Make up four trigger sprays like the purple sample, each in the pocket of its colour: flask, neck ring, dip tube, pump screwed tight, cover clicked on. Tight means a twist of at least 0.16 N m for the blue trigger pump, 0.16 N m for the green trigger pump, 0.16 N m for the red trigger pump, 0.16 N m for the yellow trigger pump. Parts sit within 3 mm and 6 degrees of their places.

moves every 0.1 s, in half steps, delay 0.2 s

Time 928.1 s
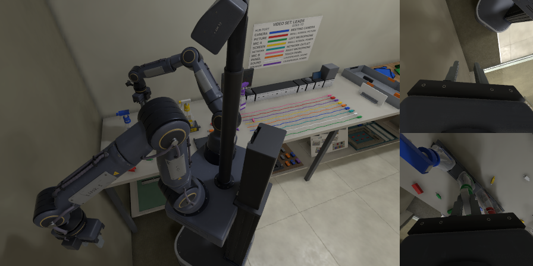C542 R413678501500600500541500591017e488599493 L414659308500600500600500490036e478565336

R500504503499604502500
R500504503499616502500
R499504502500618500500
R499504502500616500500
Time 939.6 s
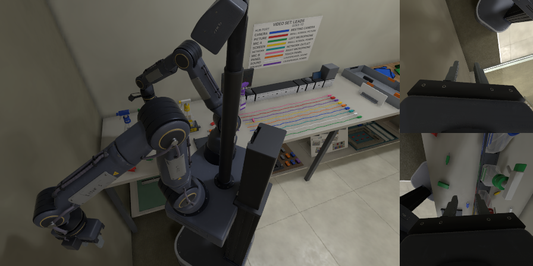C542 R430678478500600500452500588042e486576449 L414659308501600500600500490036e478565336

R548566436500426500500
R544578440498428499500
R540590447498434499500
R532602457500444500500
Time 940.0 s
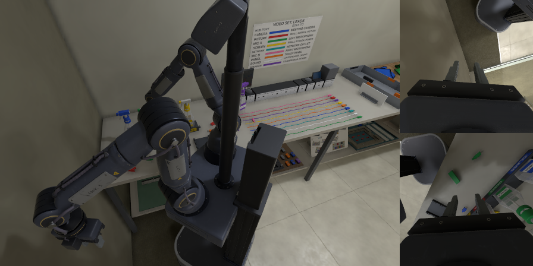C542 R441691462499600501412499548042e490573449 L414659308500600500600500490036e478565336

R526612467500454500500
R514604481498470499500
R508588491498480499500
R503562497499490502500
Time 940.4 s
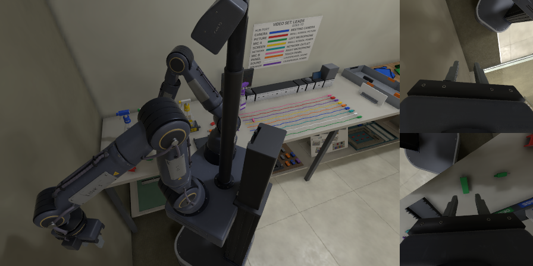C542 R448713453500600501401500511042e478580449 L414659308500600500600500490036e478565336

R502538501
R499520504
hold
hold
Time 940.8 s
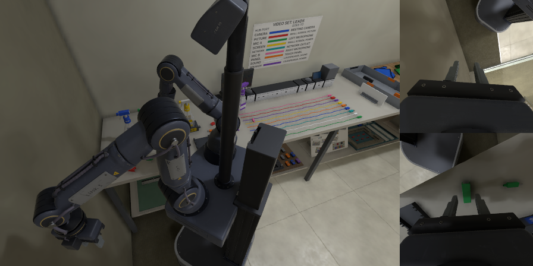C542 R448724453500600500400500504042e467590451 L414659308500600500600500490036e478565336

hold
R500516503
R499530504
R499542504
R500546503500500500485
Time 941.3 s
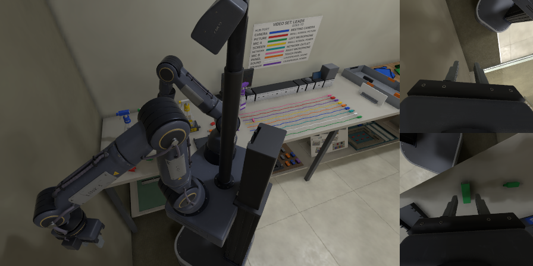C542 R448726453500600500400500505042e466591451 L414659308500600500600500490036e478565336

R499538502
R499522502500500500500
R500510503
R500506503
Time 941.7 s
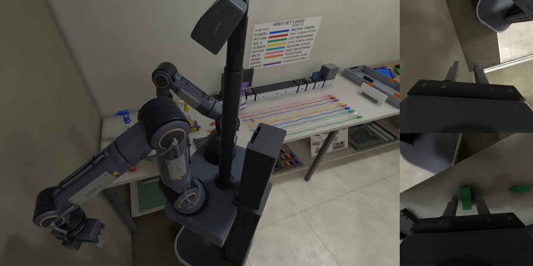C542 R448734453500600500400500505042e460598452 L414659308500600500600500490036e478565336

hold
R499502502500500500486
hold
hold
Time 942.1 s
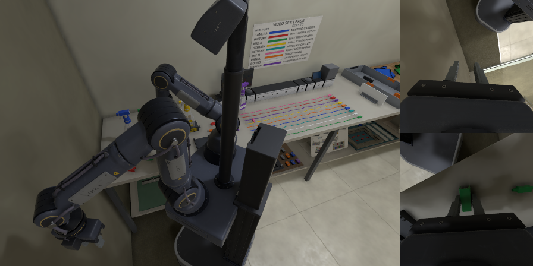C542 R448735453500600500400500505027e459600452 L414659308500600500600500490036e478565336

hold
R502504501
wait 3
R499486502500498500500
R496466505500494500500
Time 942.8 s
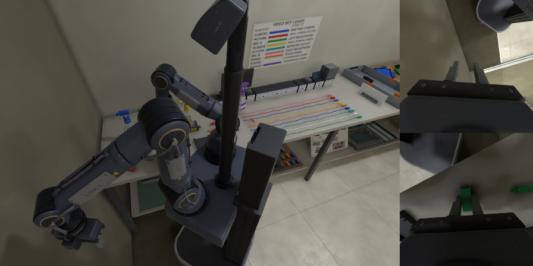C542 R448735453500600500400500505022e459599452 L414659308500600500600500490036e478565336

R486440519500484500500
R474420533498474499500
R465410544498460499500
R460408550500446500500
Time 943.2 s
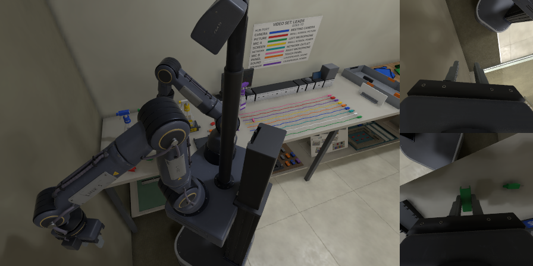C542 R446725455500600500400500496022e464593452 L414659308500600500600500490036e478565336

R460416550500434500500
R464426545501430498500
R465430544501424498500
R468432541500422500500
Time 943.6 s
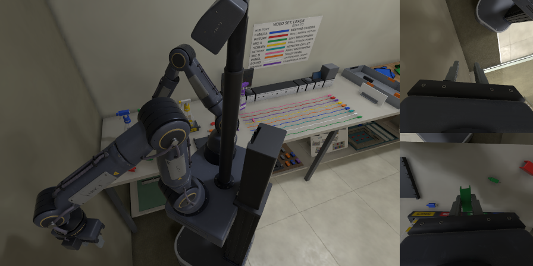C542 R438706465500600500410500456022e479583461 L414659308500600500600500490036e478565336

R469436539500422500500
R468434541500422500500
R466432542500424500500
R465428544500426500500
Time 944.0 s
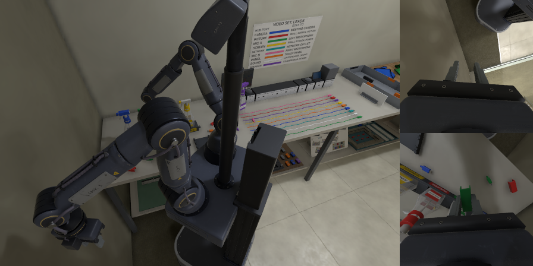C542 R431690473500600500449500414022e489580469 L414659308500600500600500490036e478565336

R461422545500430500500
R460420550500440500500
R460426550500454500500
R464446545500468500500
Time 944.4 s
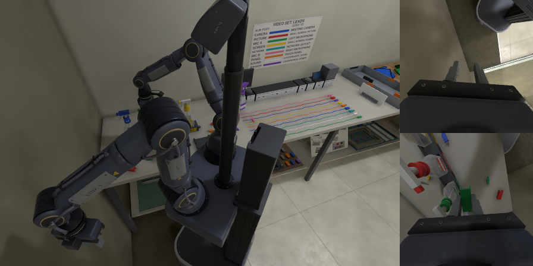C542 R423673482499600500500500400022e493581474 L414659308500600500600500490036e478565336

R469478536500478500500
R479508527500486500500
R490524515
R496524507500498500500
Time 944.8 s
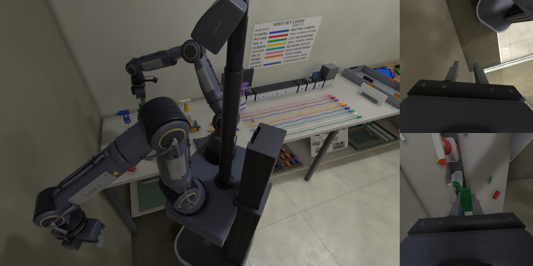C542 R416664491500600500522500402022e491584477 L414659308500600500600500490036e478565336

R500518503
R499510502
hold
hold
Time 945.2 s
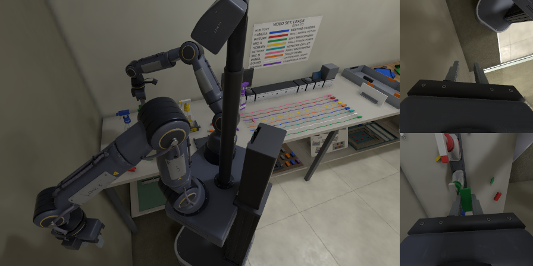C542 R415667492500600500524500403022e489586478 L414659308500600500600500490036e478565336

R500504503
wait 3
R494510522510496504500
R492516540522494506500
R492516540528496508500
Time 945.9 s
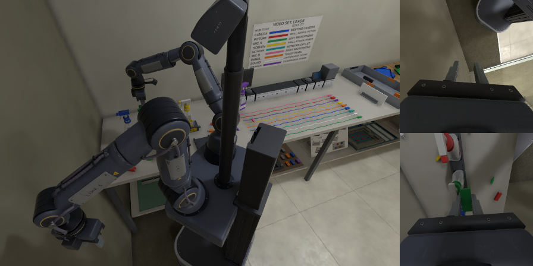C542 R415668492499600501524501403022e488586478 L414659308500600500600500490036e478565336

R492514533528498508500
R493514520519500506500
R496516510510500504500
R500516506506500502500e500502503
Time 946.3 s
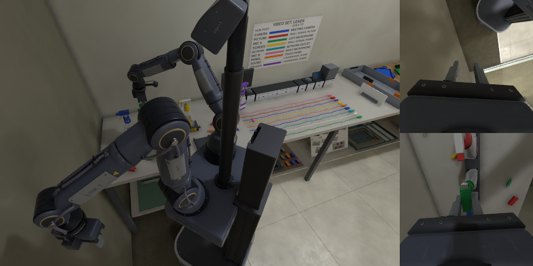C542 R413670500494598520526520406022e488584476 L414659308500600500600500490036e478565336

R502514504
R499512507
R496508507498500499500
R496508507488500495500
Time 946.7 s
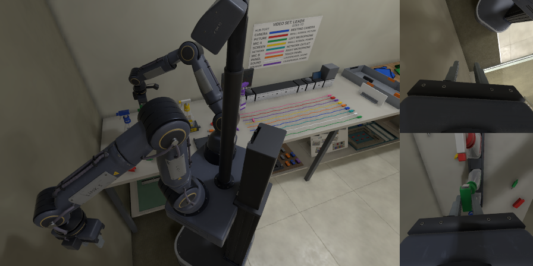C542 R413673501493597523526524407022e488585476 L414659308500600500600500490036e478565336

R499508504478500494500
R500510506474500493500
R500510503474500493500
R500512500480500496500
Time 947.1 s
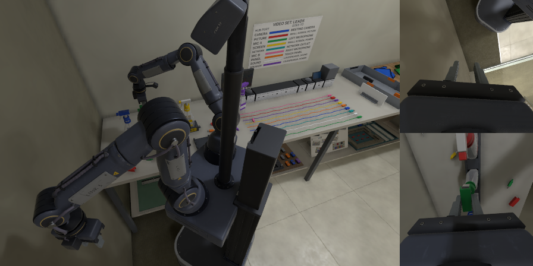C542 R413674501496599513527514405022e487587479 L414659308500600500600500490036e478565336

R500510500487500497500
hold
R500504503497500497500
hold
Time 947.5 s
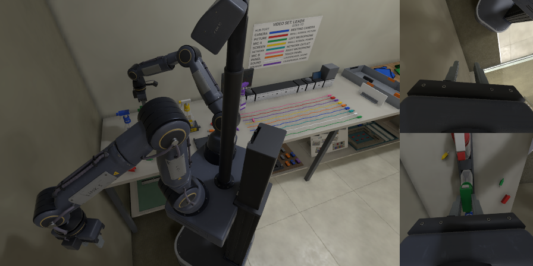C542 R413675501499600500527501404022e485591483 L414659308500600500600500490036e478565336

hold
R500512503
R500520503
R500524503
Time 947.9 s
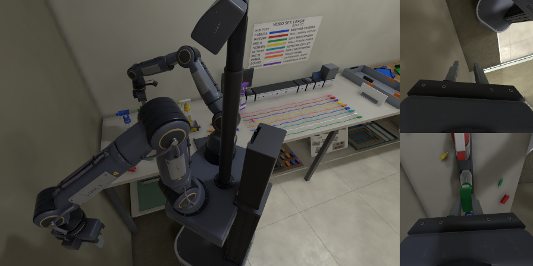C542 R413676501500600500527500404022e485592484 L414659308500600500600500490036e478565336

R500522503
R500526503500500500500
R500528503
R502528504
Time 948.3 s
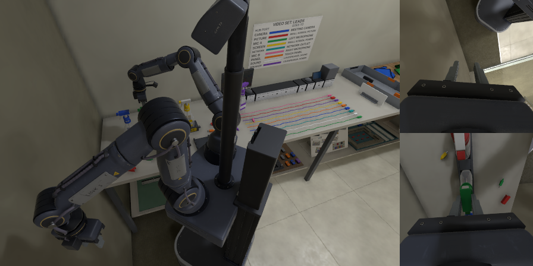C542 R413677501499600500527500404022e484593484 L414659308500600500600500490036e478565336

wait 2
R502512501
R502498501
R500494503
R500492503
